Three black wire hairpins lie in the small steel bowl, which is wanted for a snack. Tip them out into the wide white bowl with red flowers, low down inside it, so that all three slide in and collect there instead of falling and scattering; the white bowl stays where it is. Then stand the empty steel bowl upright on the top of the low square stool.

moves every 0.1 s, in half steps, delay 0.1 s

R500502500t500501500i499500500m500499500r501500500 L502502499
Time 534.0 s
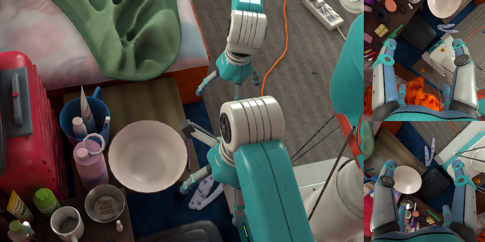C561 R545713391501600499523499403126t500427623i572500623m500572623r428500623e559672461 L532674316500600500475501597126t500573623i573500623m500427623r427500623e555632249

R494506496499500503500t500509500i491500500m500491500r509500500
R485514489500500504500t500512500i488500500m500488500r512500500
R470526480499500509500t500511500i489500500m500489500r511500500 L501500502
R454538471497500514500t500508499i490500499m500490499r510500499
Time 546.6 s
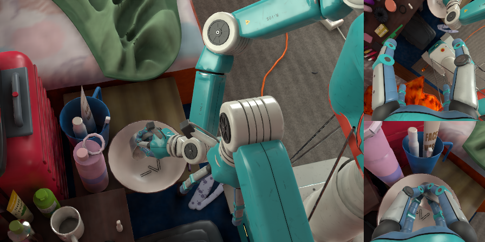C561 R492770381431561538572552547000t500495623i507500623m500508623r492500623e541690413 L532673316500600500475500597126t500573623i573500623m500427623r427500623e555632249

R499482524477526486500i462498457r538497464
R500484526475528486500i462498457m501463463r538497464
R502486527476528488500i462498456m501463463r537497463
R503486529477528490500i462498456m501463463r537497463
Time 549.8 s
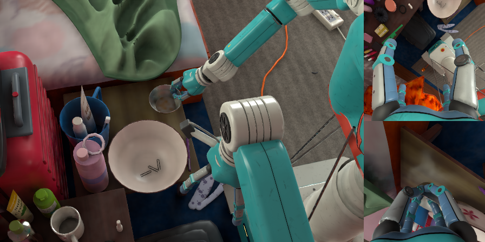C561 R517791433442581507490501401000t500495623i507500623m500508623r492500623e594697456 L532673316500600500475500597126t500573623i573500623m500427623r427500623e555632249

R490548491498504505500i461497455m501463464r537497464
R493532494i461497455m501463464r537497464
R497518497i461497455m501463464r537497464
R497506499501500502500i461497455m501463464r537497464
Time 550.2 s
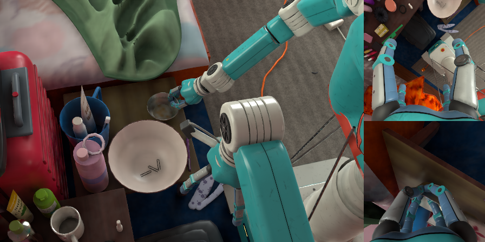C561 R516800432440580507487499401000t500495623i507500623m500508623r492500623e594705446 L532674316500600500475500597126t500573623i573500623m500427623r427500623e555632249

R500502500i461497455m501463464r537497464
Ri461497455m501463464r537497464
Ri461497455m501463464r537497464
R500504500i461497455m501463464r537497464
R500508500i461497455m501463464r537497464
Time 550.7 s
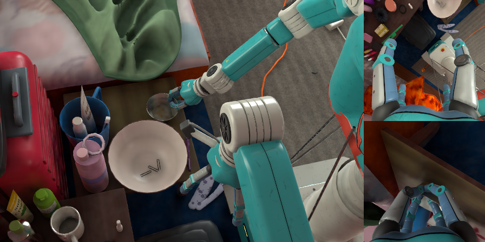C561 R515800431439579507487499401000t500495623i507500623m500508623r492500623e594706445 L532674316500600500475500597126t500573623i573500623m500427623r427500623e555632249

R500510500i461497455m501463465r537497465
R500512500i461497455m501463465r537496465
R500512500i461497455m501463465r537496465
R502510499t501531472i461497455m501463465r537496465
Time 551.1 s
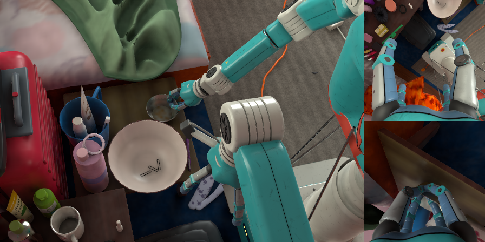C561 R515802431439579507487499401000t500495623i507500623m500508623r492500623e594707443 L532674316500600500475500597126t500573623i573500623m500427623r427500623e555632249

R500510500t501531472i461497455m501463465r537496465
R500510500t501531472i461497455m501463465r537496465
R502502499t501531472i461497455m501463465r537496465
Rt501531472i461497455m501463465r537496465
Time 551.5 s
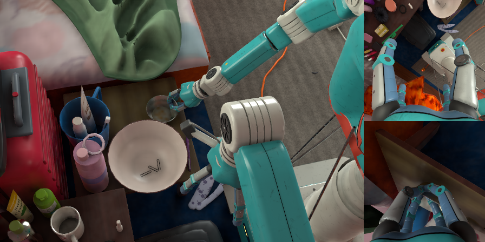C561 R515803431439579507487499401000t500495623i507500623m500508623r492500623e593708442 L532673316500600500475500597126t500573623i573500623m500427623r427500623e555632249

R500502500t501531472i461497455m501463465r537496465
Rt501531472i461497455m501463465r537496465
Rt501531472i461497455m501463465r537496465
Rt501531472i461497455m501463465r537496465
Rt501528477i464497462m501467471r534497471
R498502501t500513492i482498487m501484490r516498490
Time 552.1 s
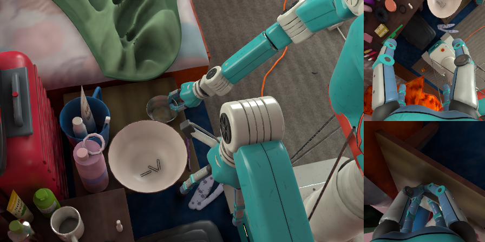C561 R515803431439579507487499401000t500495623i507500623m500508623r492500623e594708442 L532674316500600500475500597126t500573623i573500623m500427623r427500623e555632249

Rt500499500i501500500m500501500r499500500
R498500501t500498500i502500500m500502500r498500500
R498500501t500497500i503500500m500503500r498500500
R496500502t500497499i503500499m500503499r497500499
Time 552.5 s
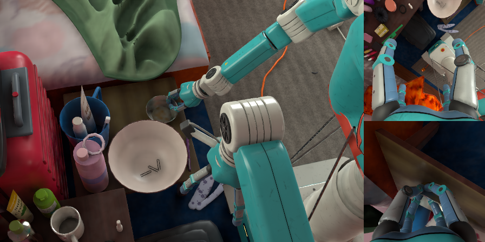C561 R515803431439579507487499401005t500492624i509500623m500510623r489500624e593708442 L532674316500600500475500597126t500573623i573500623m500427623r427500623e555632249

R496498502t500489499i510500499m500510499r490500499
R496498502t500479498i520500499m500519500r480500499
Rt500475500i526500500m500524501r474500500
R501494502t500480500m500520501r480500500
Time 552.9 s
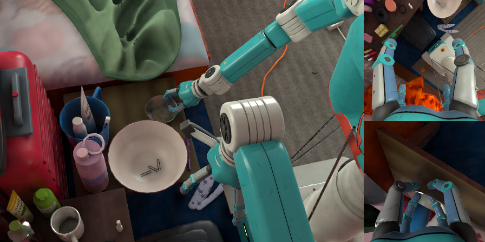C561 R514803432439579507487499401031t500477623i521500622m500522623r477500623e593707442 L532674316500600500475500597126t500573623i573500623m500427623r427500623e555632249

R508484503
R515470505r496500500
R519460505
R524444505
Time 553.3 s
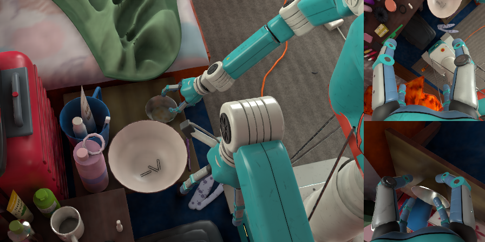C561 R516798432439579508487499401062t500462623i538500623m500537623r462500623e595705446 L532674316500600500475501597126t500573623i573500623m500427623r427500623e555632249

R526430506
R524420505
R521418504
R514424503
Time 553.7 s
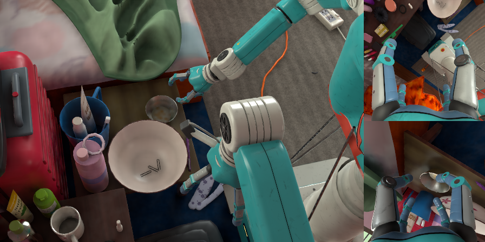C561 R521782433439579507487499401062t500462623i538500623m500538623r462500623e601697458 L532674316500600500475501597126t500573623i573500623m500427623r427500623e555632249

R510436503
R504454500
R504470500
R502484499
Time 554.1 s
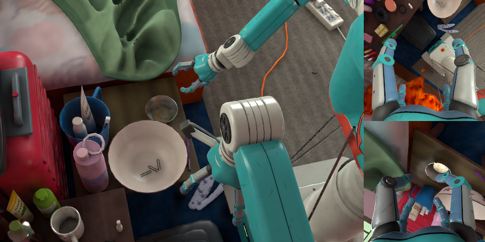C561 R523769434439579507487499401062t500462623i538500623m500538623r462500623e604688466 L532674316500600500475501597126t500573623i573500623m500427623r427500623e555632249

hold
hold
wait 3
R499502503
hold
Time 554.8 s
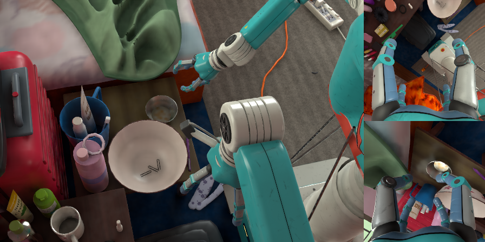C561 R523768434439579507487499401062t500462623i538500623m500538623r462500623e604687467 L532674316500600500475500597126t500573623i573500623m500427623r427500623e555632249

hold
hold
hold
hold
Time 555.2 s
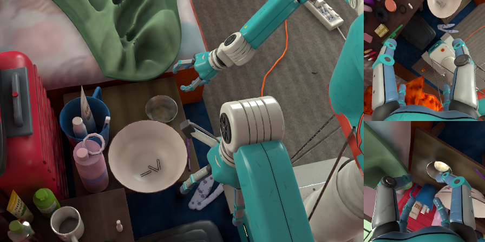C561 R523768434439579507487499401062t500462623i538500623m500538623r462500623e604687467 L532674316500600500475500597126t500573623i573500623m500427623r427500623e555632249

hold
hold
hold
hold
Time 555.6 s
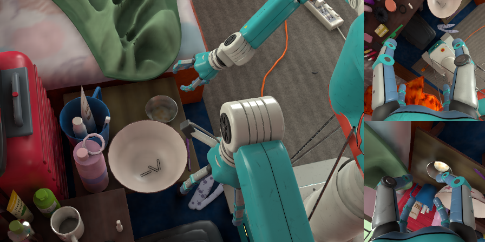C561 R523768434439579507487499401062t500462623i538500623m500538623r462500623e604687467 L532674316500600500475500597126t500573623i573500623m500427623r427500623e555632249

hold
hold
hold
hold
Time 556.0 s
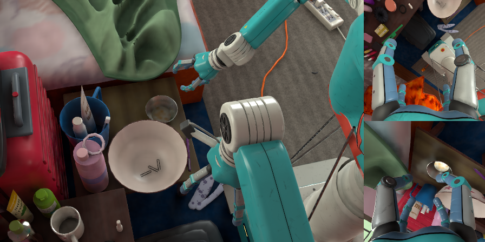C561 R523768434439579507487499401062t500462623i538500623m500538623r462500623e604687467 L532674316500600500475500597126t500573623i573500623m500427623r427500623e555632249

done
